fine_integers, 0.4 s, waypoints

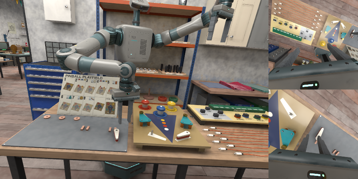R 590 -325 93, 1 0 -100, -9 -100 0, 38. L 631 230 533, 0 0 -100, 0 -100 0, 128. Base. Camera 1130 -598 452, -82 48 -30, 48 87 7
59032,-32548,9303,31375,-1356,101,3832,63132,22996,53307,-31411,-5,34,12800,0,0,0

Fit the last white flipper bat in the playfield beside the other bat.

56750,-35825,5538,30885,-5741,22,3832,63128,22985,53307,-31408,-3,42,12800,9,9,0
